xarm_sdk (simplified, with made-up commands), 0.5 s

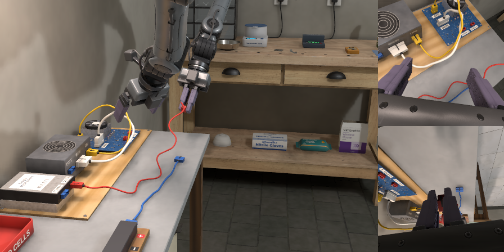R 224 -114 105, 16 56 -81, -99 6 -16, 14. L 282 172 175, 50 -43 -75, -62 -78 4, 94. Base. Camera -165 1339 562, 24 -92 -33, -97 -25 0
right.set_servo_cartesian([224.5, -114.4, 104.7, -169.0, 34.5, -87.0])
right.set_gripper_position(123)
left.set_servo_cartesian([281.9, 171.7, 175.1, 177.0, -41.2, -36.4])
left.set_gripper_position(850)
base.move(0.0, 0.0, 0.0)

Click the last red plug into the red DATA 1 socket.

right.set_servo_cartesian([224.2, -114.9, 104.7, -169.0, 34.5, -87.0])
right.set_gripper_position(0)
left.set_servo_cartesian([247.5, 40.0, 175.0, 183.9, -50.7, -73.5])
